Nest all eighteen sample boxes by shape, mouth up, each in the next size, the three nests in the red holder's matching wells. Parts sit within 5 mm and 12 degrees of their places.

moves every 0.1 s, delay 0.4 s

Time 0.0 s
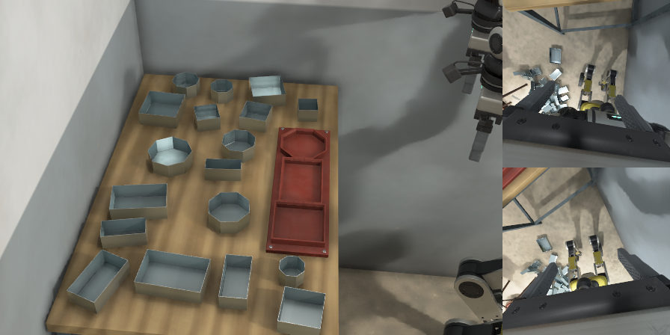C542 R629698549500600501540500592110e687662587 L613688482500600500540500592110e639662421

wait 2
R500501500
Re500495502 L500501500e499496497
Re500491504 Le499492496
Re500489504 Le498490495
Re500489504 Le498490495
Re500487505 Le498489494
Re500486505 Le497487494
Re499484506 Le497486494
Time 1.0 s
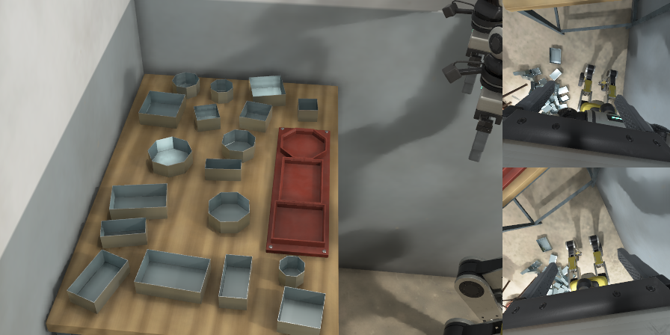C542 R629698549500600501540500592110e687659589 L613688482500600500540500592110e638660420

Re499483506 Le497484494
Re498482505 Le497484494
Re498483505 Le496484494
Re498483505 Le496484495
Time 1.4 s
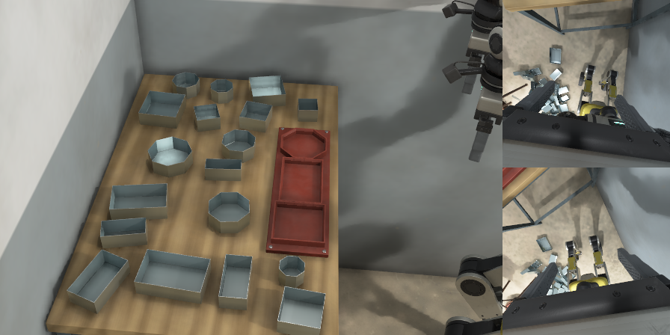C542 R629698549500600501540500592110e687653591 L613688482500600500540500592110e637654417

Re497483504 Le496484495
Re497483504 Le496484496
Re497483503 Le496483496
Re497483503 Le496483497
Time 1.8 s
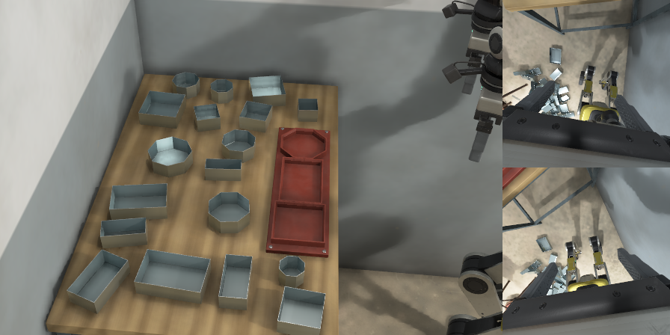C542 R629699549500600501540500592110e686646593 L613688482500600500540500592110e635647415

Re496485503 Le496485497
Re497487502 Le497487498
R500499500e498489501 L500499500e498490499
Re498492501 Le498492499
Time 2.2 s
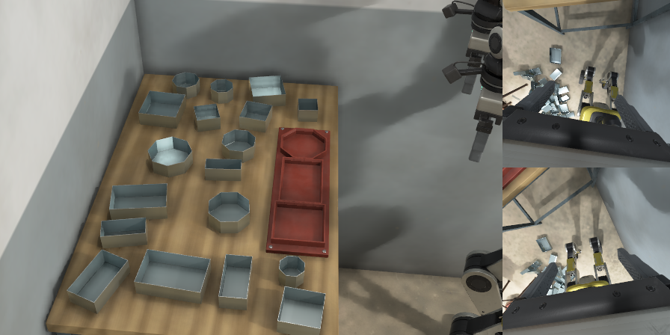C542 R629699549500600501540499592110e685638594 L613688482500600500540500592110e634640413

hold
Re499496501 L500499500e499496500
hold
hold
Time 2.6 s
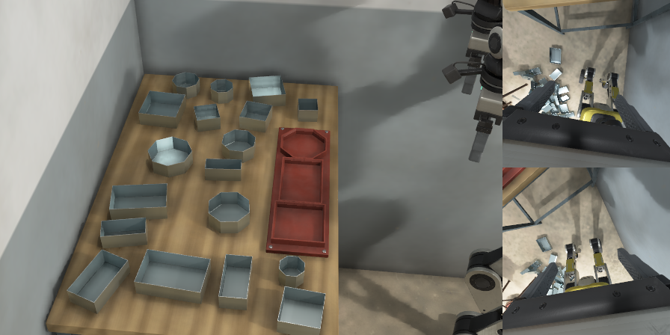C542 R629698549500600500540500592110e684633595 L613688482500600500540500592110e633635413

hold
R500499499
hold
hold
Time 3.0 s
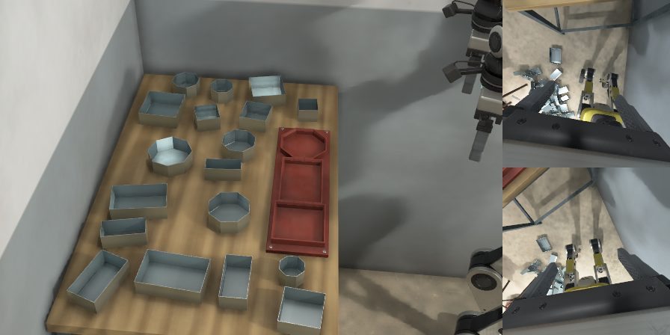C542 R629699549500600501540499592110e683632595 L613688482500600500540500592110e632634412

B500500507
B500500519
B500500534
L500500499 B500500548
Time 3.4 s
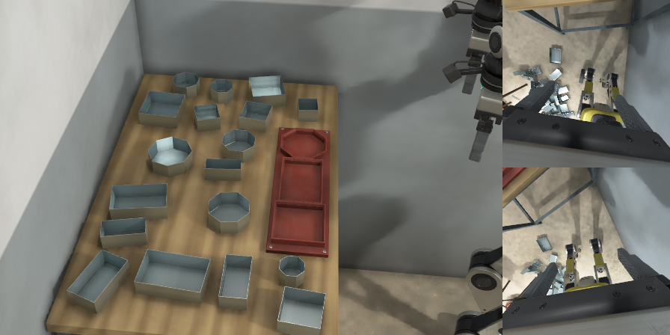C542 R629698549500600501540500592110e683632595 L613688482500600500540500592110e632634412

B500500559
L500500499 B500500566
R500500499 B500500571
B500500573
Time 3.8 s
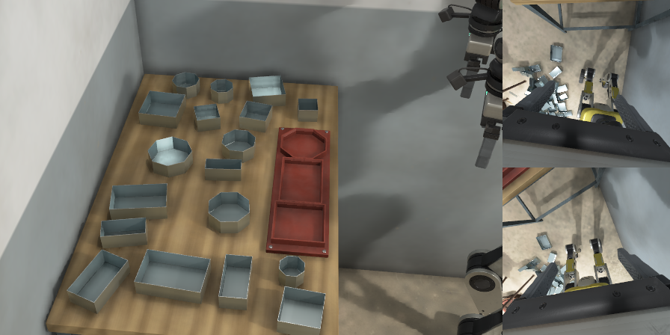C542 R624698543500600500531500595110e674632593 L615688474500600500531500595110e641634407

B500500572
B500500567
B500500559
B500500547
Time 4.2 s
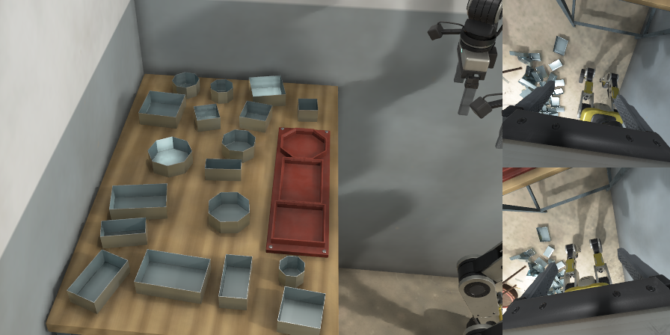C542 R617698526500600501511499599110e655632586 L622688458500600500511500599110e661634397

B500500534
B500500520
R500500501 B502500509
L499500501 B509500506
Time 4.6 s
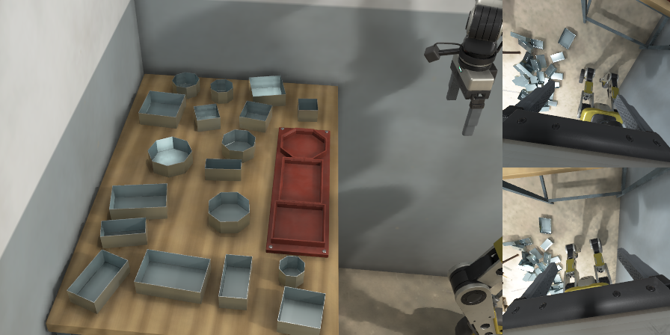C542 R613698511500600501493499600110e640632577 L630688445500600500493500600110e679634392

R499500501 B520500511
B532501520
L498501499 B543501527
B552501533
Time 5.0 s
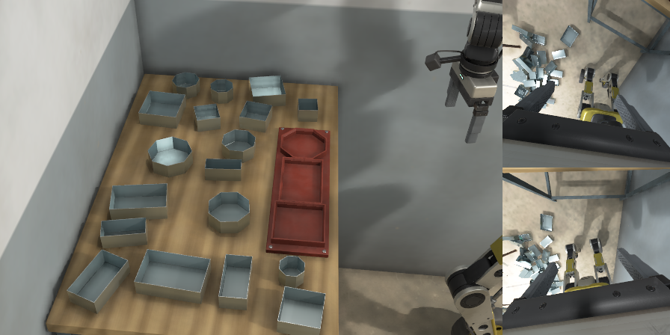C542 R612698508499600500489500599110e635632575 L632688442500600500488500599110e682634391

B559502537
B563503540
B565503541
R500500499 B565502541
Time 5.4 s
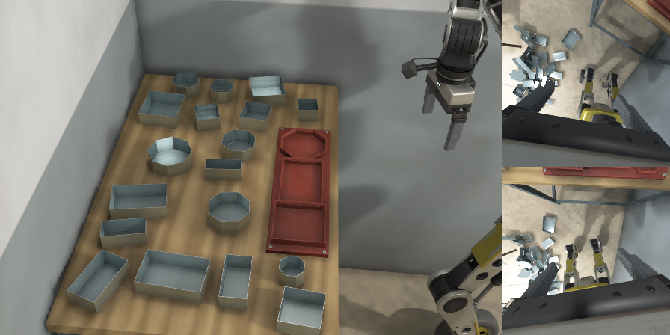C542 R594698499499600500481500598110e612632568 L619688435500600500481500598110e673634388

B563502540
B558502537
B551502532
B542501526
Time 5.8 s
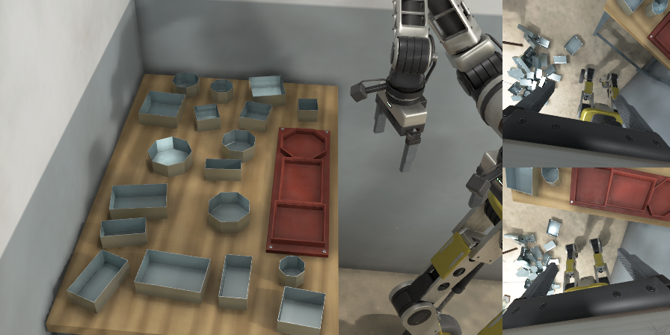C542 R567698482500600500470500595110e577632552 L599688421500600500469500595110e659634381

B532501520
B520500514
B509500506
hold
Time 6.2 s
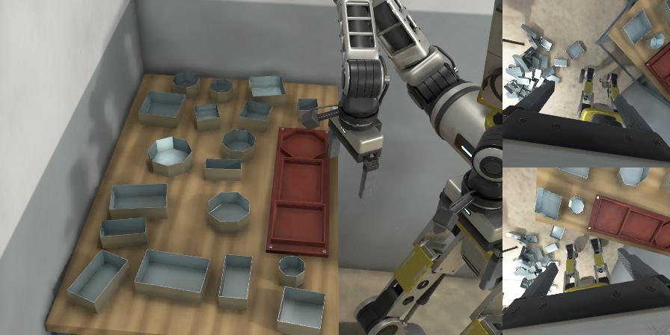C542 R546699465500600500460499592110e550632536 L585688408500600500460500592110e649634374

hold
hold
hold
R495502506500505499460
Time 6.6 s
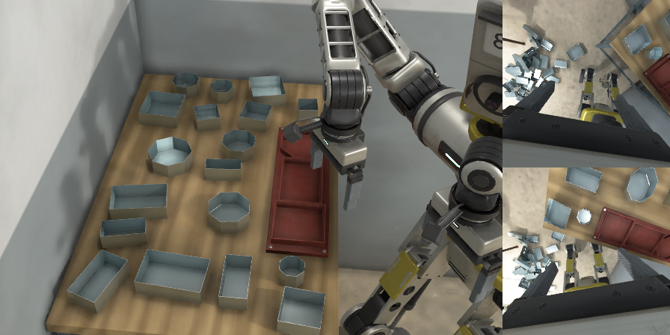C542 R542698461500600500458500591110e544632532 L582688405500600500458500591110e646634373

R489505515500512498460
R480510528500522497468e491514527
R471514539501531496500e487525538
R465516547501537495500e487534545
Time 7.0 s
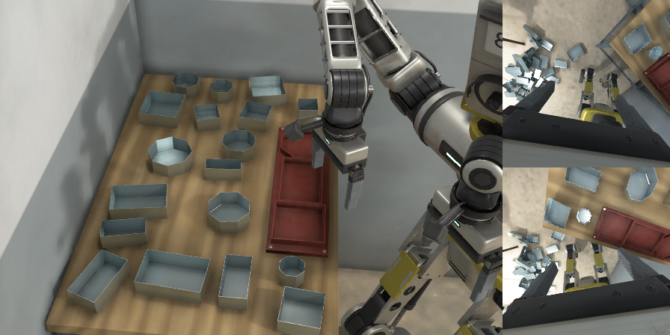C542 R541699462500600500461500592096e544633533 L582688405500600500458500591110e646634373

R464516549500540495500e490539548
R464517549500540495500e494543548
R463518550499540495500e500545545
R463517550498541495500e506545542
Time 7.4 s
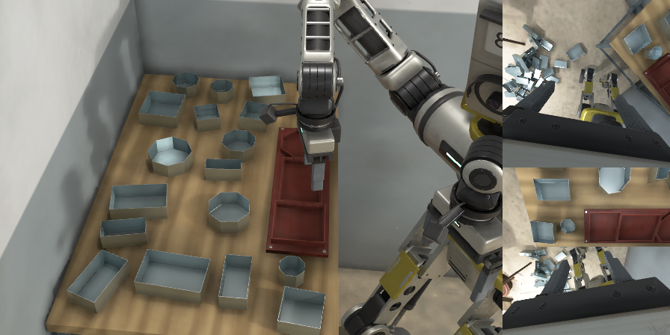C542 R530704477506600499502501600064e539643548 L582688405500600500458500591110e646635373

R463517550497541496500e511543538
R463517550497540497500
R462516550497540497500
R462516550496541498500
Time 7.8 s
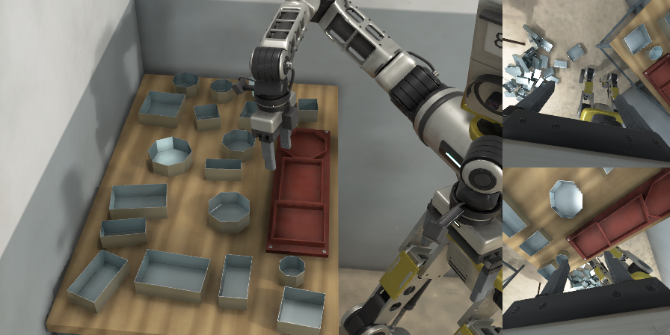C542 R514711498511599491559500581064e539662568 L582688405500600500458500591110e646634373

R462517550496541499500
R462517550496540500500
R462516550495540501500
R462516550495541502500
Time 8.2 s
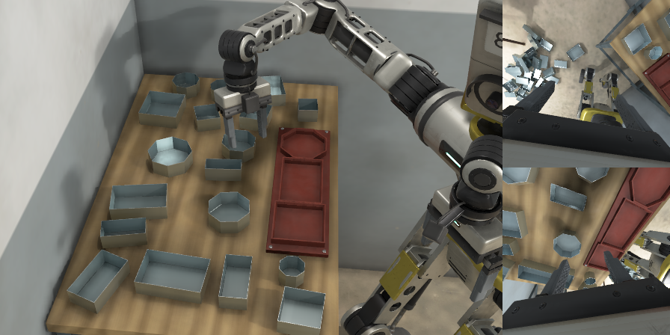C542 R498719520508598479594500533064e545676581 L582688405500600500458500591110e646634373

R462516550495541502500
R461516550496540503500
R461516550496540504500
R461515550497541505500
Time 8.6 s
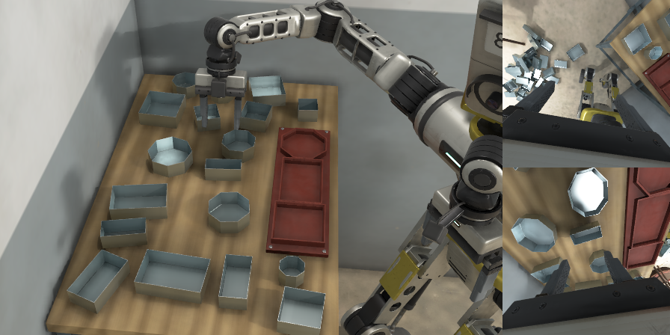C542 R482726541493596472596499474064e552685586 L582688405500600500458500591110e646634373

R461515550498541505500
R461515550498541505500
R461515549499541506500
R463514547500539506500
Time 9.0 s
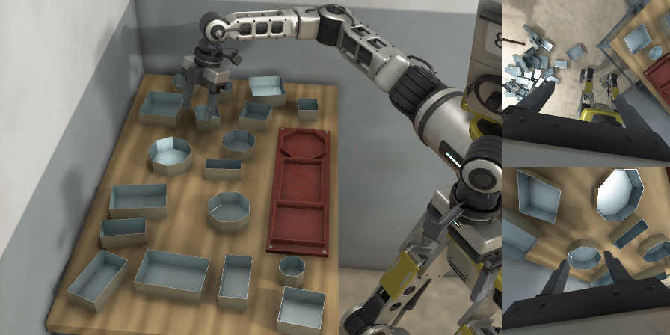C542 R467734563473593476565499424064e553687587 L582688405500600500458500591110e646634373

R466513543500535506500
R473509532501526505500e478502482
R482505519501517504500
R490502508501508502500
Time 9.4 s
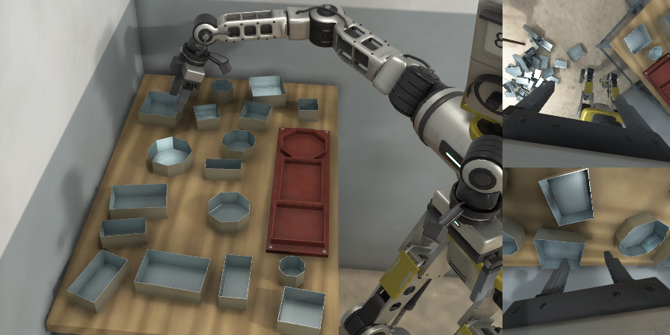C542 R451741584458591495510499401064e546685582 L582688405500600500458500591110e646634373

hold
hold
hold
R499506499500500501500
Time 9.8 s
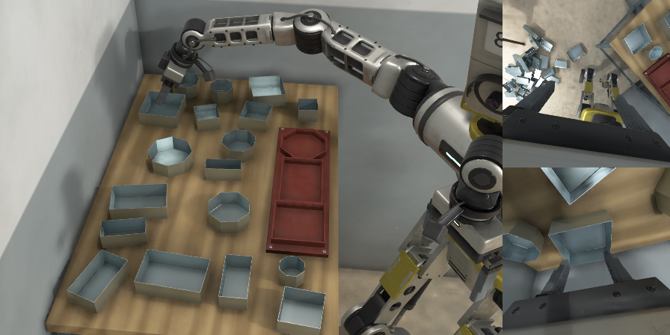C542 R443744594454589508482500402064e539686576 L582688405500600500458500591110e646634373

R499514498
R500519498
R500519499
R500515499
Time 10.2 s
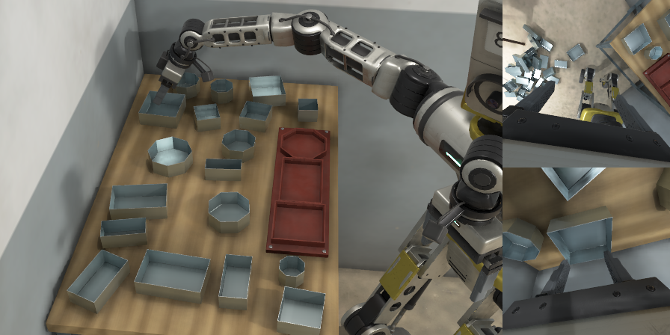C542 R443745593454588508482500402064e539686576 L582688405500600500458500591110e646634373

R499509500500500500526
R500504500
hold
hold
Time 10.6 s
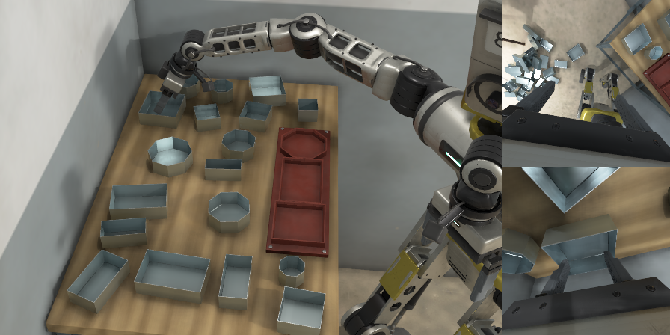C542 R443752593453588508482500402064e538688575 L582688405500600500458500591110e646634373

hold
hold
hold
hold
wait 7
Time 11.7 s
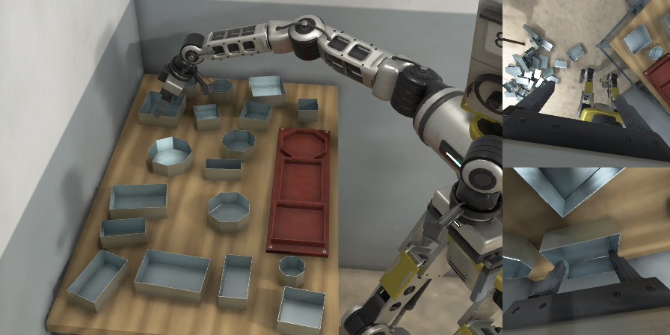C542 R443753593453588508482500402080e538689575 L582688405500600500458500591110e646634373

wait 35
R500500500
R500494500
R500485500
R501473498500499500500
R503467495500496500500
R511473486500488500500
R520483476500479500500
R529492466500470500500
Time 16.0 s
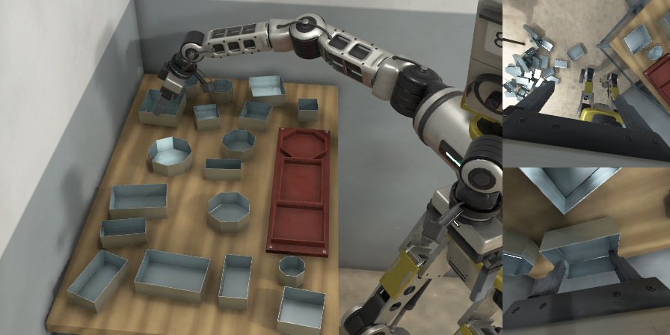C542 R443749593454588508483500402080e539687577 L582688405500600500458500591110e646634373

R535498459500463500500
R537500455500460500500
R537500454499460500500
R538500454499460500500
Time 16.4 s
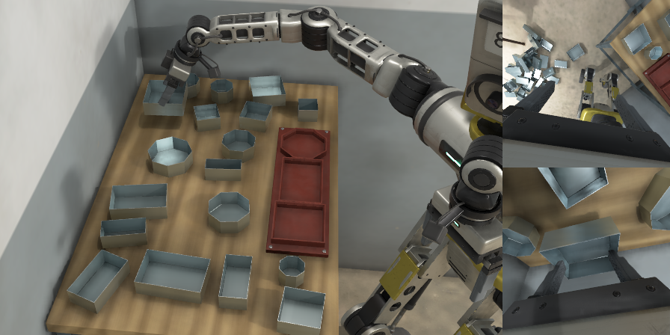C542 R449739585453588498505500400080e549687585 L582688405500600500458500591110e646634373

R539501455500460500500e512507504
R538500454500460500500e506506502
R538500454499460500500e501503500
R538500454499459499500e496499498
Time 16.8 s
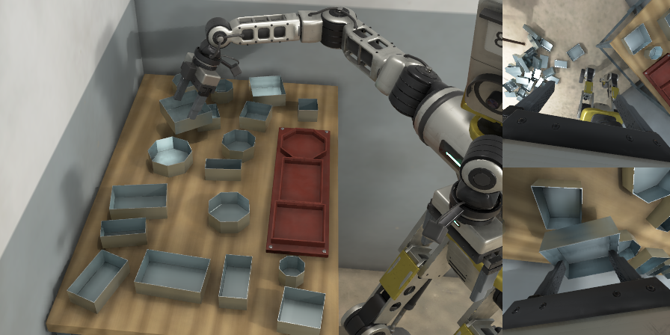C542 R465739567462588473559501419080e559691590 L582688405500600500458500591110e646634373

R538500455500459499500
R538500454500460499500
R539500454500460499500
R539500454499460500500
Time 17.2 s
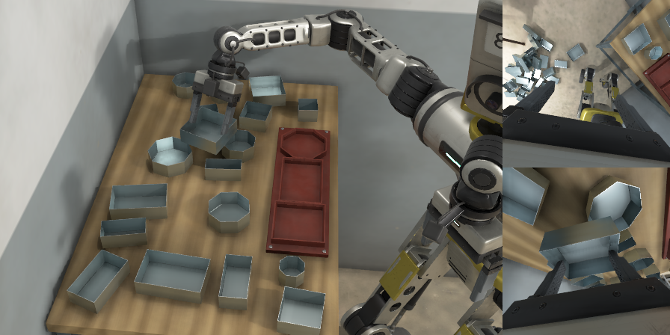C542 R481739548483588456594501465080e560692591 L582688405500600500458500591110e646634373

R538500455499460500500
R538500455500461499500e474485482
R537500455500461499500e469482477
R537500456500461500500e467482472
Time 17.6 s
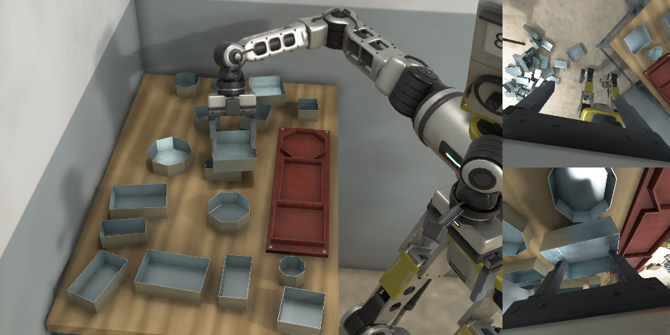C542 R498739528511589455597501524080e554689588 L582688405500600500458500591110e646634373

R538500456500461500500e466484467
R536500458500463500500e466483461
R533500462500466499500e469485459
R524499471500475499500e477491466
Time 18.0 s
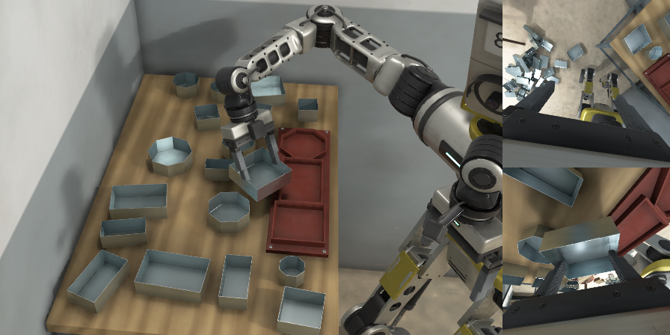C542 R514739509534589469567500574080e541683578 L582688405500600500458500591110e646634373

R515499482499484500500
R507500492499493500500
hold
R500500500500500500500
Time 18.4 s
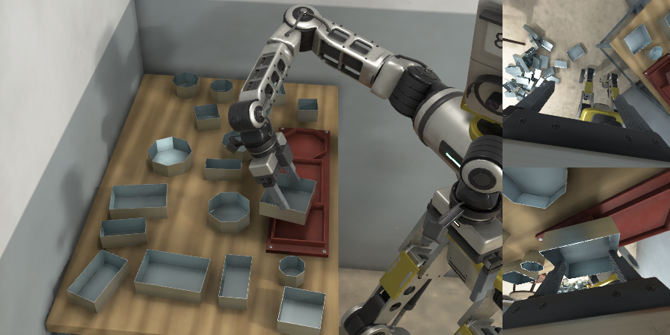C542 R529739492546589491520499598080e528677562 L582688405500600500458500591110e646634373

hold
hold
hold
hold
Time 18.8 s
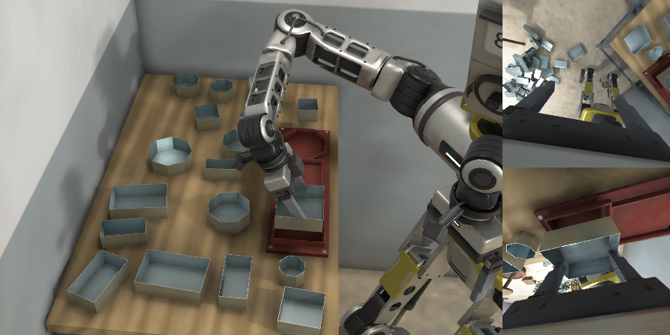C542 R532740489546589495510500600080e527676559 L582688405500600500458500591110e646634373

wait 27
R501504501
R502509501500500499500
R502515501
R500518500
R500518500
R500514500
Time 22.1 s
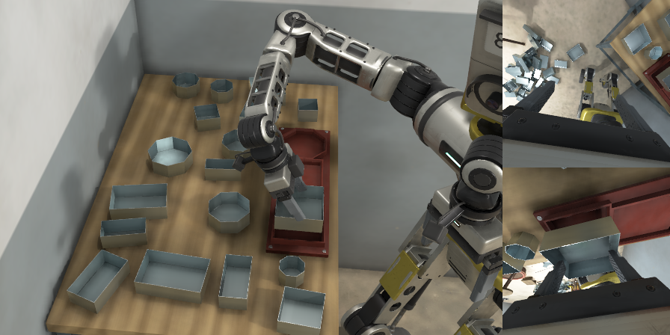C542 R532741489547588496510500600080e527677559 L582688405500600500458500591110e646634373

R500509500
R500505500500500500490
R500503500500500500490
R500501500500500500490
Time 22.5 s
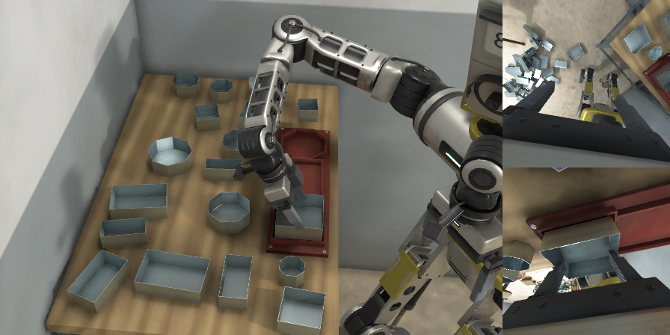C542 R532749489547588495510500600080e526680558 L582688405500600500458500591110e646634373

R500500500500500500495
R500497500
R500487500
R499478501500501501500
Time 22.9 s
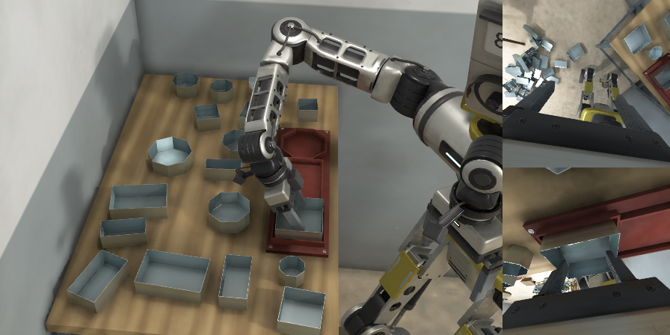C542 R532750489547588495510500600060e526681558 L582688405500600500458500591110e646634373

R493481506500504502500e507492510
R484489512500509504500e510494514
R469496522502517507500
R456500531504524510500
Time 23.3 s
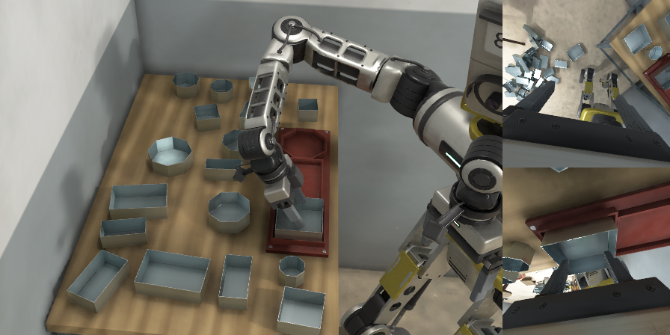C542 R532745489546588495510500599065e527679559 L582688405500600500458500591110e646634373

R448501538505528511500
R444500540506530512500
R443500540508531512500e512500513
R443500540510531511500
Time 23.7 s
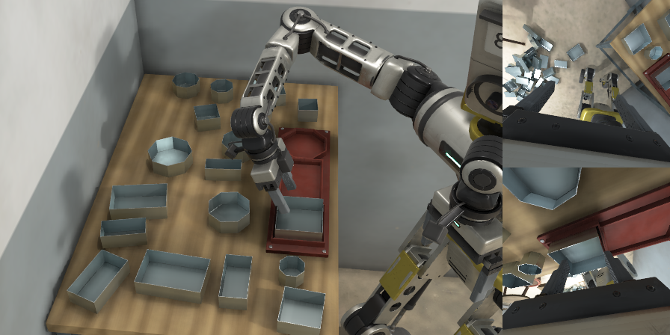C542 R520742498535593488533500594065e533679568 L582688405500600500458500591110e646634373

R442501541511531510500
R442501541512531509500
R442501541513531507500
R443501540513530506500e480492475
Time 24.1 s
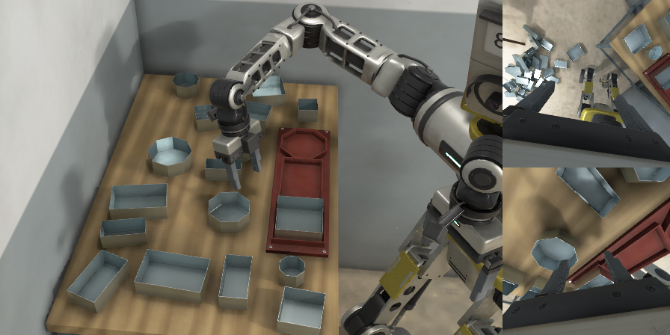C542 R496742515513598487572500570065e538680574 L582688405500600500458500591110e646634373

R446502537513529505500
R450502534513526503500
R463504526510520502500e477509466
R476505516507513501500
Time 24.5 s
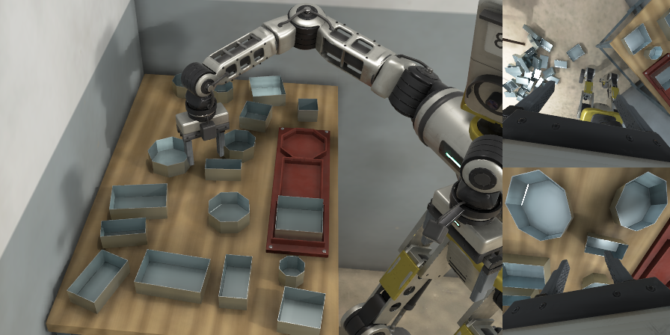C542 R471743533501600502595499531065e533678568 L582688405500600500458500591110e646634373

R487504508504506501500
hold
hold
hold
